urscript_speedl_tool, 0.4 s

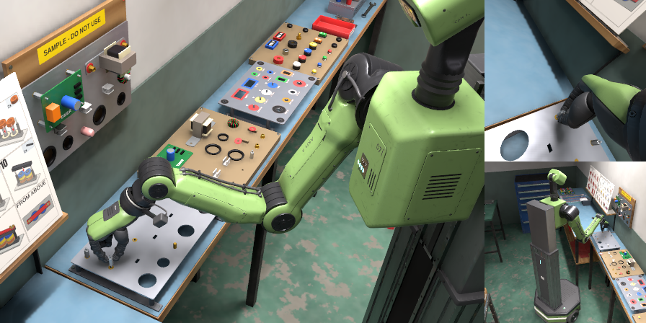R -206 959 826, 0 100 0, -97 0 -23, 0, tips 15 34 124, 16 55 126, 6 44 67, -10 41 59. Base. Camera 1011, 5 63 77, 100 -8 0

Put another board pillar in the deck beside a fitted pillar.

speedl(in_tool([-0.005, 0.003, 0.008, 0.00, 0.00, 0.00]), a=5)
rq_move(255)
set_thumb([0.000, 0.000, 0.000])
set_index([0.000, 0.000, 0.000])
set_middle([0.000, 0.000, 0.000])
set_ring([0.000, 0.000, 0.000])
set_base([0.000, 0.000, 0.000])
